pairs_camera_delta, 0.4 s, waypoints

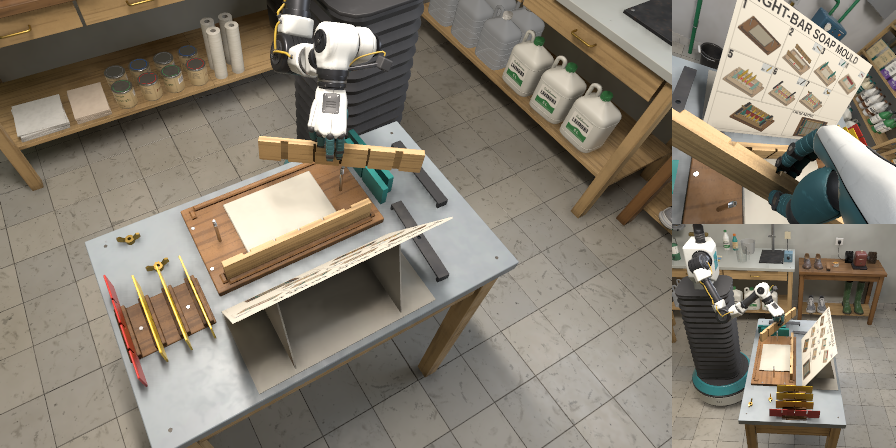R -3 -160 1061, -4 55 83, -7 83 -56, 9, tips 15 34 124, 24 58 126, 6 59 125, -10 42 56, -22 42 51. Base. Camera 970, 4 -56 -83

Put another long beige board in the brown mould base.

position x=+1 y=+0 z=+0 rotation rx=+0.0 ry=+0.1 rz=+0.0 grip=-9 thumb thumb_x=+2 thumb_y=+23 thumb_z=-10 index index_x=-3 index_y=-14 index_z=-5 middle middle_x=+0 middle_y=-11 middle_z=-5 ring ring_x=+0 ring_y=+0 ring_z=+0 little little_x=+1 little_y=-1 little_z=+1 | base forward=-33 left=-52 turn_left=+3.5
